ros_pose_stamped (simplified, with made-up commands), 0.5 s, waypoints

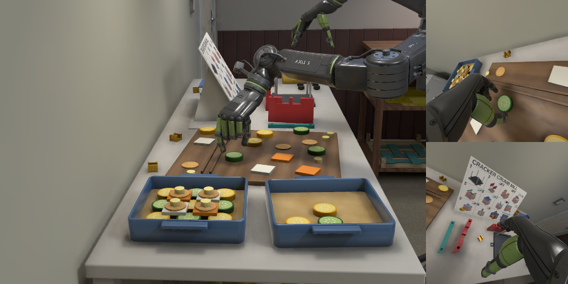R 421 71 1117, 0 0 -100, 100 0 0, 96, tips 15 -12 123, 21 106 124, 4 106 125, -13 107 122, -28 104 102. L 459 557 934, 0 -1 -100, -45 -90 1, 33, tips 15 -14 124, 15 -80 126, 6 -43 74, -10 -40 66, -22 -39 60. Base. Camera -110 1729 1367, 45 -84 -31, -88 -47 -2
right_pose: {position: {x: 0.4207, y: 0.0705, z: 1.1168}, orientation: {x: 0.707, y: 0.707, z: -0.001, w: 0.000}}
right_gripper: {position: 0.0960}
right_thumb: {thumb_x: 0.0150, thumb_y: -0.0120, thumb_z: 0.1231}
right_index: {index_x: 0.0211, index_y: 0.1056, index_z: 0.1242}
right_middle: {middle_x: 0.0040, middle_y: 0.1063, middle_z: 0.1253}
right_ring: {ring_x: -0.0125, ring_y: 0.1067, ring_z: 0.1216}
right_little: {little_x: -0.0281, little_y: 0.1044, little_z: 0.1022}
left_pose: {position: {x: 0.4588, y: 0.5566, z: 0.9343}, orientation: {x: 0.973, y: -0.229, z: 0.000, w: 0.006}}
left_gripper: {position: 0.0331}
left_thumb: {thumb_x: 0.0153, thumb_y: -0.0138, thumb_z: 0.1241}
left_index: {index_x: 0.0149, index_y: -0.0805, index_z: 0.1257}
left_middle: {middle_x: 0.0063, middle_y: -0.0434, middle_z: 0.0738}
left_ring: {ring_x: -0.0097, ring_y: -0.0403, ring_z: 0.0659}
left_little: {little_x: -0.0216, little_y: -0.0390, little_z: 0.0596}
base: {forward: 0.0000, left: 0.0000, turn_left: 0.000}

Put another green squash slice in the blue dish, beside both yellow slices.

right_pose: {position: {x: 0.4202, y: 0.0706, z: 1.1170}, orientation: {x: 0.707, y: 0.707, z: 0.000, w: 0.000}}
right_thumb: {thumb_x: 0.0149, thumb_y: -0.0120, thumb_z: 0.1231}
left_pose: {position: {x: 0.4588, y: 0.5566, z: 0.9083}, orientation: {x: 0.973, y: -0.229, z: 0.000, w: 0.005}}
left_gripper: {position: 0.0258}
left_thumb: {thumb_x: 0.0153, thumb_y: -0.0188, thumb_z: 0.1241}
left_index: {index_x: 0.0149, index_y: -0.0756, index_z: 0.1249}
left_middle: {middle_x: 0.0063, middle_y: -0.0434, middle_z: 0.0740}
left_ring: {ring_x: -0.0097, ring_y: -0.0404, ring_z: 0.0654}
left_little: {little_x: -0.0214, little_y: -0.0389, little_z: 0.0596}
base: {forward: -0.0005, left: 0.0006, turn_left: 0.000}
